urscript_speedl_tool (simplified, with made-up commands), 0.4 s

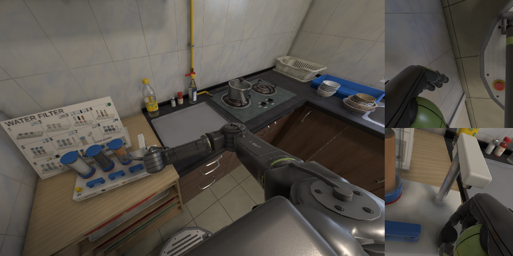R -197 565 326, -26 97 -1, -7 -1 100, 10, tips 15 30 123, 15 66 124, 7 45 62, -11 43 56, -22 42 51. L -236 949 -182, 54 61 -59, 69 -71 -10, 96, tips 15 12 123, 21 -106 124, 4 -106 125, -13 -107 122, -28 -104 102. Base. Head -25 45. Camera 1444, 0 71 71, 100 0 0

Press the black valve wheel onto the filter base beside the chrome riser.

right: speedl(in_tool([-0.001, 0.001, 0.005, 0.00, 0.00, 0.00]), a=5)
right: rq_move(254)
right: set_thumb([0.002, 0.003, -0.005])
right: set_index([0.001, -0.003, -0.004])
right: set_middle([0.000, 0.000, 0.000])
right: set_ring([0.000, 0.000, 0.000])
right: set_little([0.000, 0.000, 0.000])
left: speedl(in_tool([0.000, 0.000, 0.000, 0.00, 0.00, 0.00]), a=5)
left: rq_move(0)
left: set_thumb([0.000, 0.000, 0.000])
left: set_index([0.000, 0.000, 0.000])
left: set_middle([0.000, 0.000, 0.000])
left: set_ring([0.000, 0.000, 0.000])
left: set_little([0.000, 0.000, 0.000])
set_base([0.000, 0.000, 0.000])
set_head([0.00, 0.00])
